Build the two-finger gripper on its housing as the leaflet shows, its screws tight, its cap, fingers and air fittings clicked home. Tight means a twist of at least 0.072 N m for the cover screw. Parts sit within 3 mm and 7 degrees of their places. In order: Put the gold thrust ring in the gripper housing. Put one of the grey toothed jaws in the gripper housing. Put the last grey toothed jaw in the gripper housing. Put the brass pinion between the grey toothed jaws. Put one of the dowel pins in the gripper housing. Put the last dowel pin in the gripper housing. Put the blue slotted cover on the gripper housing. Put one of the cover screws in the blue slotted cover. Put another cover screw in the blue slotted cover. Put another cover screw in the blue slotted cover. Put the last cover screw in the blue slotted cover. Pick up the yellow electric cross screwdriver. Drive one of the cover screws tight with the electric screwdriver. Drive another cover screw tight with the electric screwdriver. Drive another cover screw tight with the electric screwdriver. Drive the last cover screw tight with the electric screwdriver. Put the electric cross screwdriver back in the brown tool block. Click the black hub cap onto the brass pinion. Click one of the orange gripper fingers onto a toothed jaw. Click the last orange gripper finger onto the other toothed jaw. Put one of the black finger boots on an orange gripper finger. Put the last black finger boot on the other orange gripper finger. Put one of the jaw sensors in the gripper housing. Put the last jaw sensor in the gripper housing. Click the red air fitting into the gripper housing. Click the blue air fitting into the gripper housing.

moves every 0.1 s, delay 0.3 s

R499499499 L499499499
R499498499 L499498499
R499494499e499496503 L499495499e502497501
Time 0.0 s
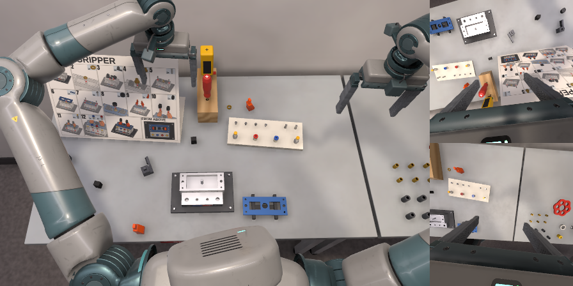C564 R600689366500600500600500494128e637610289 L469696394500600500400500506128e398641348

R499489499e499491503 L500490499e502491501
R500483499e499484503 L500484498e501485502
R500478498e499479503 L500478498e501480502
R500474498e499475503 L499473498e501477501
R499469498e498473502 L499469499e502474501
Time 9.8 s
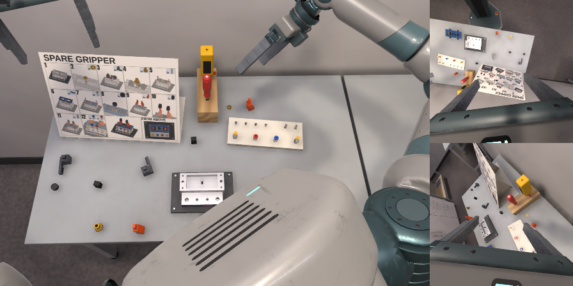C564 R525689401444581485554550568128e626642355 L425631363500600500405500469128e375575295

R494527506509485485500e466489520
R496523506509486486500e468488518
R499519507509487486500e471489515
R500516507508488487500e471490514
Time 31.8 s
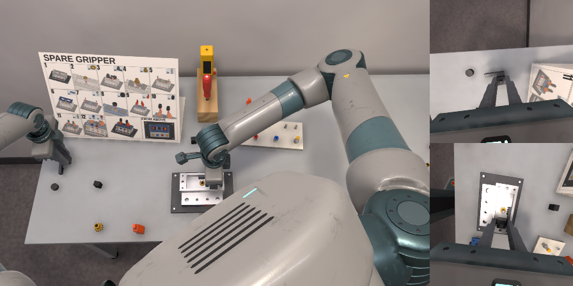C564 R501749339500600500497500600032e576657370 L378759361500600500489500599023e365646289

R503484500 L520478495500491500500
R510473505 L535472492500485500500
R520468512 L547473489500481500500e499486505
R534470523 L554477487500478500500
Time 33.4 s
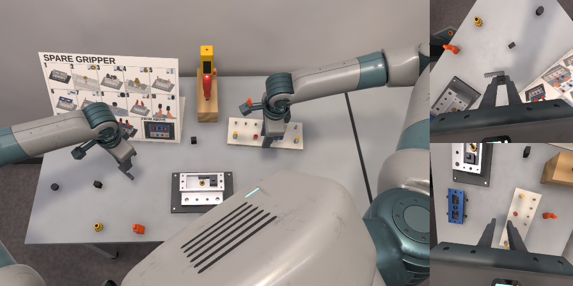C564 R543738370500600500497500600032e619636361 L435741349500600501420499561023e371643299

R547517533 L558495486500477500500
R542518529 L559497486500477499500
R535518525501500500494e504503496 L558498486500477499500e540519523
R525519517 L555501486500478499500e540520520
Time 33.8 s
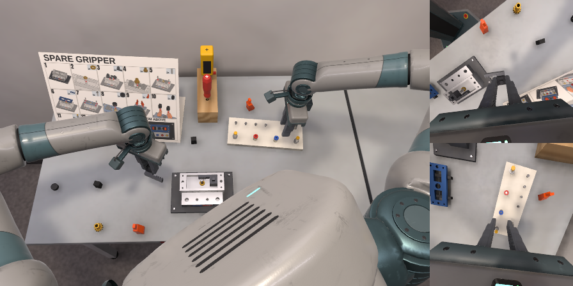C564 R561743383500600500497500600032e629634354 L456739344499600500407499537023e381648308

R516519511 L548505488500481499500e538520516
R508513505 L535512490500485499500e529520509
L521516493500490499500
L509513496501494500500
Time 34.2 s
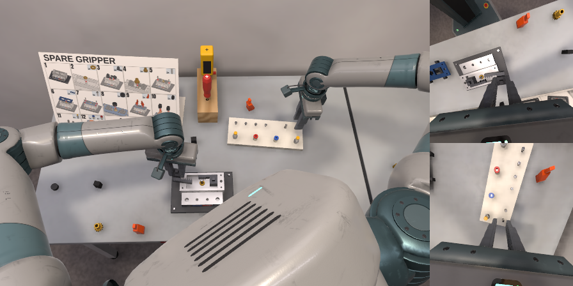C564 R573750392499600500497500600026e633635352 L476739340500600500401500510023e394654315

hold
hold
hold
hold
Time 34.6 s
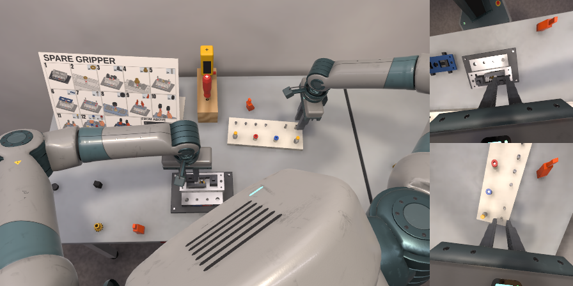C564 R574752393499600500497500600026e632637352 L483743339500600500400500499023e402661318

hold
R499499499
R498498499
L498499498
hold
R499499498
hold
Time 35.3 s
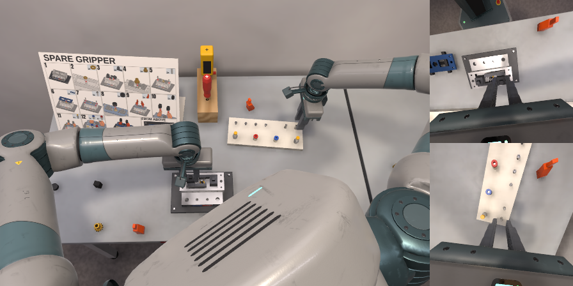C564 R574752393500600500497500600026e632637352 L483744339500600501400500498023e403661318

hold
L500499499
L500501499
L500503499
L500504499
L499505499
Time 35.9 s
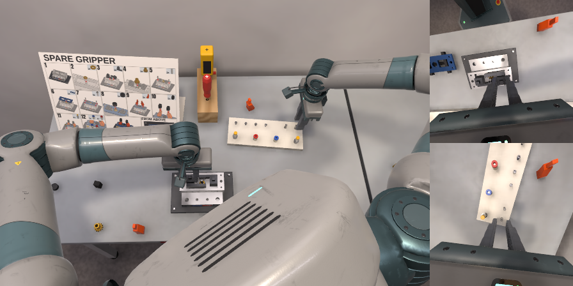C564 R574752393500600500497500600026e632637352 L483744339500600501400500498023e402661317

L499505498
L499506498
L499506498
L499506498
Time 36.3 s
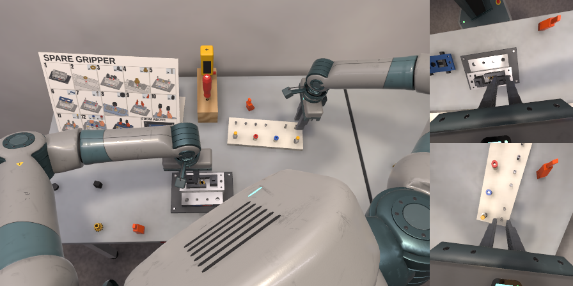C564 R574752393500600500497500600026e632637352 L483746339500600501400500498023e403662317

L499506498
L499506499
L499504499
L499499499
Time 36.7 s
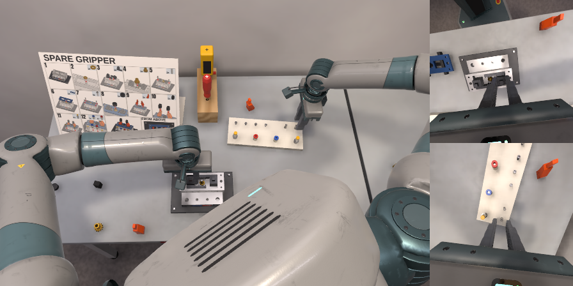C564 R574752393500600500497500600026e632637352 L483748338500600501400500498023e403664316

hold
hold
hold
hold
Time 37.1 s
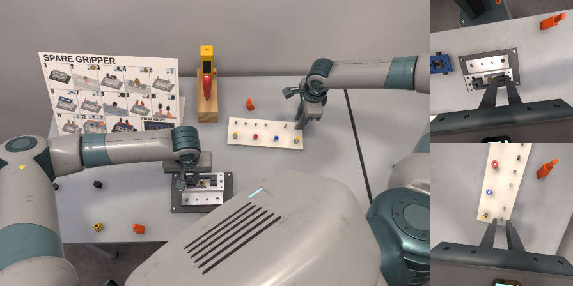C564 R574752392500600500497500600026e632637352 L483749338500600500400500498023e403664316

hold
L500499498500500500510
L500499498500500500509
hold
L499495499
L499489499
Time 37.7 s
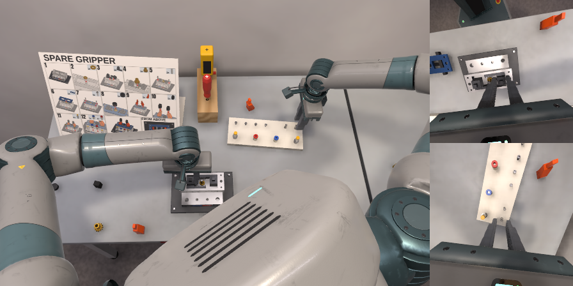C564 R574752393500600500497500600026e632637352 L483749338500600501400500498033e403664316

L493479496500503500500
L483469491500508500500
L468469484500513500500
L453477477500516500500
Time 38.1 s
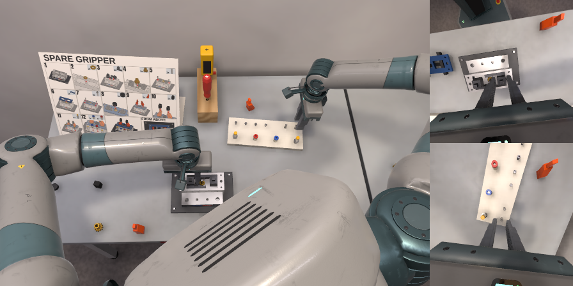C564 R574752393500600500497500600026e632637352 L483748338500600500400500498032e403664316

L442490472500518500500e447478470
L437500469499518500500e445480463
L437506469499519500500
L437511469499519500500
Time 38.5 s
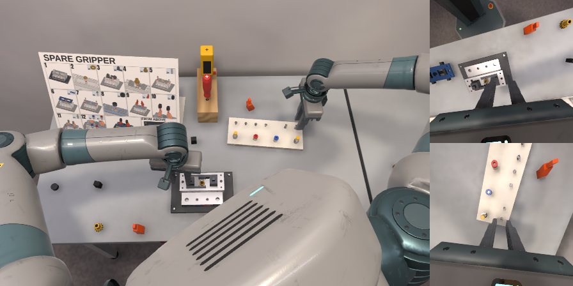C564 R574752393500600500497500600026e632637352 L474738334500600501401500511032e393657313

L438514470500519500500
L438516470500518501500
L439518470500518501500e462485450
L440520470500518501500
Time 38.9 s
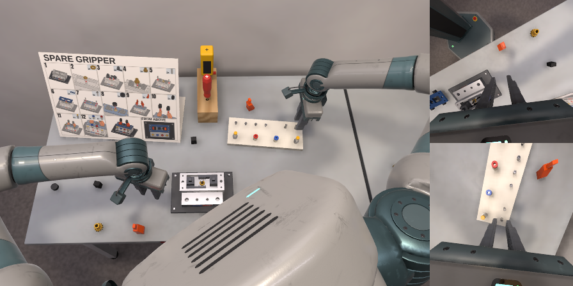C564 R574752392500600500497500600026e632637352 L453740324500600500406500533032e374651299

L444520473500517500500
L449519475500516500504
L458517480500513500500
L467515484500511501500
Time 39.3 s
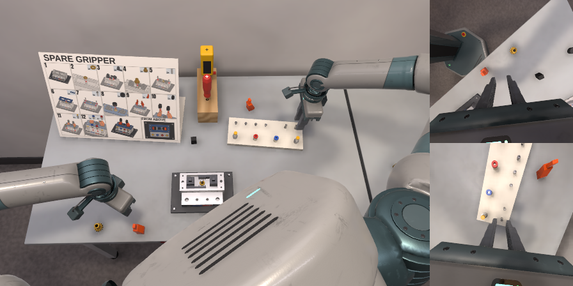C564 R574752392500600500497500600026e632637352 L432746314500600501415500553032e360646281

L478511489500507501500
L489506494
L496502497
hold
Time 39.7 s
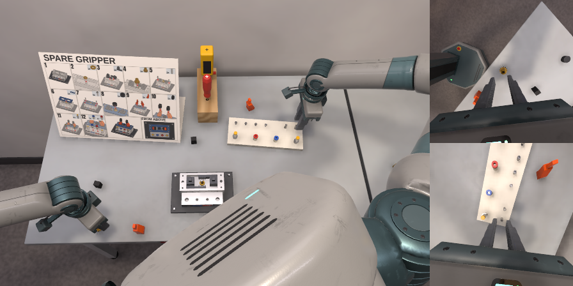C564 R574752392500600500497500600026e632637352 L416752307500600501425500566036e353643266

hold
L500507499
L500514500
L499518500
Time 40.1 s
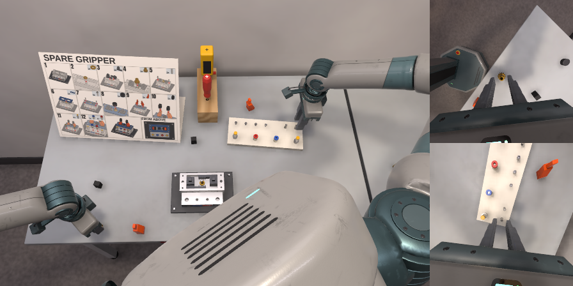C564 R574752393500600500497500600026e632637352 L413754305500600501427499569036e352643264

L499515500e504506507
L499510499500500500500
hold
hold
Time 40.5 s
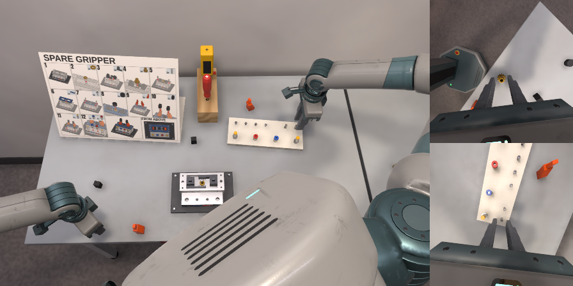C564 R574752392500600500497500600026e632637352 L413759305500600500427500569036e353645265

hold
L501499499500500500472
hold
hold
hold
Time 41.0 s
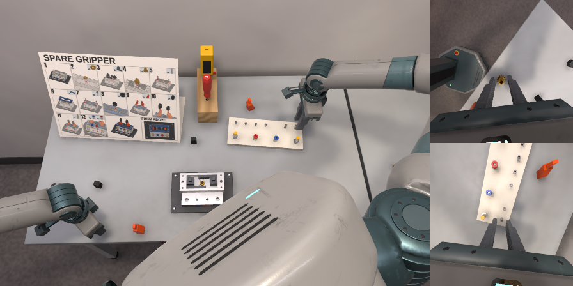C564 R574752392500600500497500600026e632637352 L413761305500600500427500569036e354646266

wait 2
L507489502
L515479505
L529471511
L540471516
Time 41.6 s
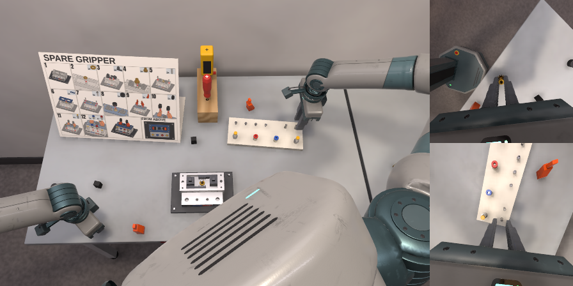C564 R574752393500600500497500600026e632637352 L413761306500600500427500569015e354646266

L549472519
L553474521e526501551
L555476522500501500500
L556478522500502500500
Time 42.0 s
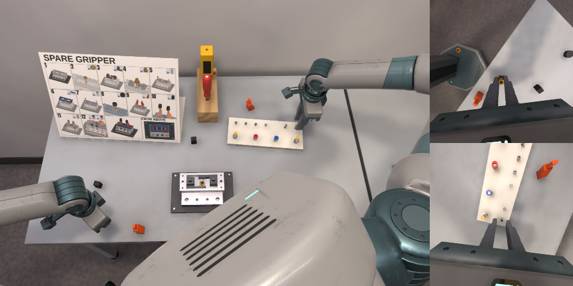C564 R573752392500600500497500600026e632637352 L419754308500600500427500569015e356645272

L557480521500507499500
L557481521500513499500
L557483522500517499500e545495552
L557485522500519500500
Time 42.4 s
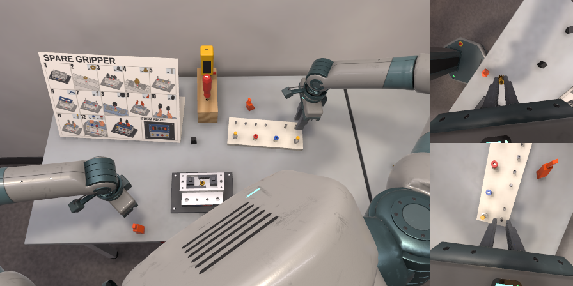C564 R574752393500600500497500600026e632637352 L439744317499600500428499569015e365646290

L558487523500519500500
L558489523501519500500
L558492522501518499500
L555497521501517499500
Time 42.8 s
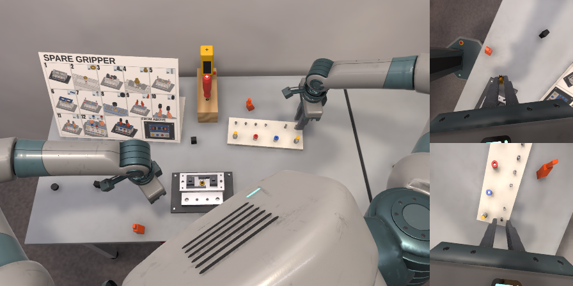C564 R574752393500600500497500600026e632637352 L457739324500600500439500579015e380645308

L549504519500516499500
L541510516500514500500e544505521
L529516511501511500500e533506514
L518518506501509500500e522509507
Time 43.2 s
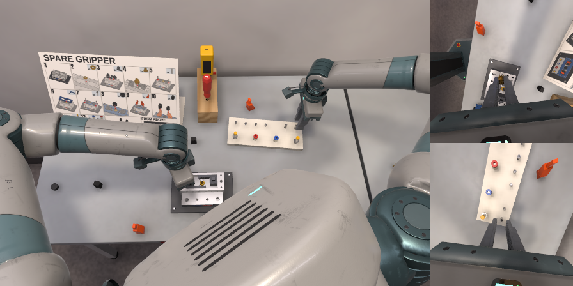C564 R574752393500600500497500600026e632637352 L479736333500600500460500592015e399645322

L508514502
L502506500500503499500
hold
L499499499
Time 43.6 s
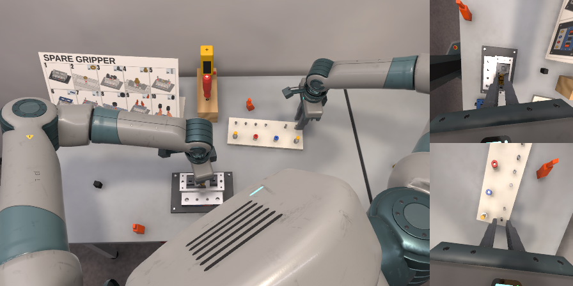C564 R574752393500600500497500600026e632637352 L491741338499600500474500597015e411647328

hold
hold
hold
L499500499
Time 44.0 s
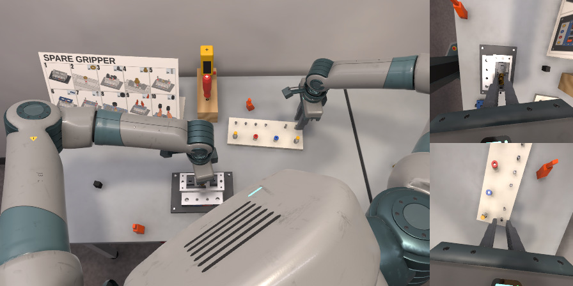C564 R574752393500600500497500600026e632637352 L492743339500600500477500597015e412648327

L498502499
L498504499
L499505499
L500505499
L500506498
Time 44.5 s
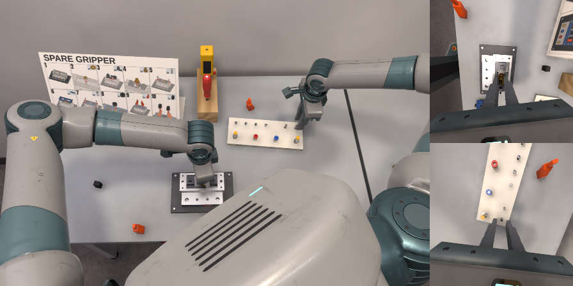C564 R574752393500600500497500600026e632637352 L492743339500600500477500597015e412649327

L500506499
L500506499
L500506499
L500506499
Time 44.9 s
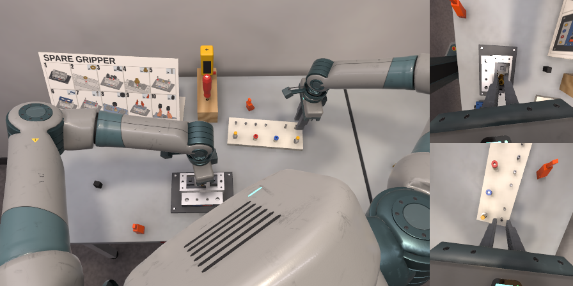C564 R574752393500600500497500600026e632637352 L492745339500600500477500597015e412650327

L500507499
L500506499
L500506499
L500504499
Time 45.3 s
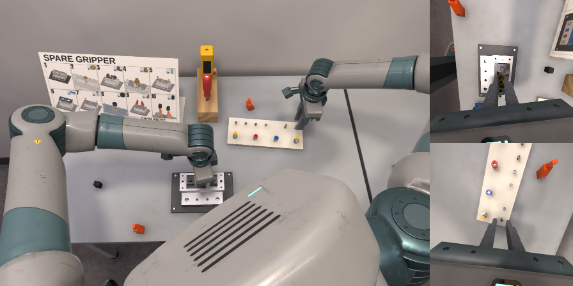C564 R574752393500600500497500600026e632637352 L492748339500600500477500597015e413652327

L500503499
hold
hold
R499506499
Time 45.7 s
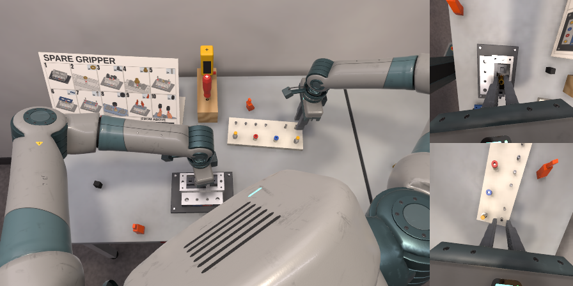C564 R574752392500600500497500600026e632637352 L492749339500600500477500597015e413653326

R499513499
R499516499
R499513499
R499507499
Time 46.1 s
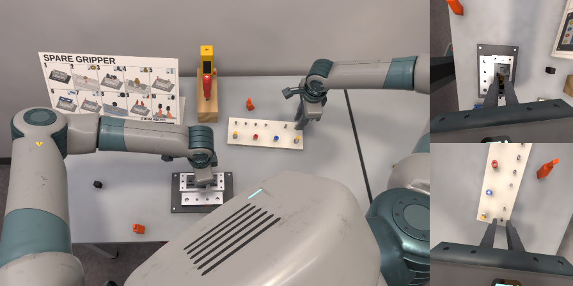C564 R574753392500600500497500600026e632637352 L492749339500600500477500597015e413653326

R500503499
hold
hold
hold
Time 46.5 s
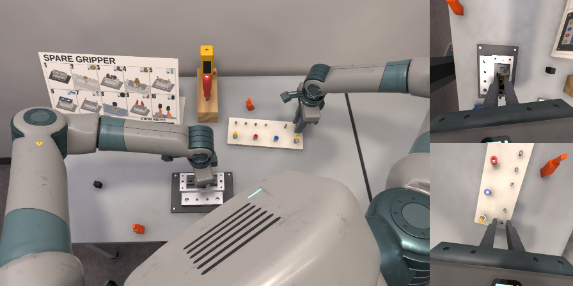C564 R574758392500600500497500600026e630640353 L492749339500600500477500597015e413653326

R499499499500500500474 L500503499500500500510
hold
hold
hold
R500498498
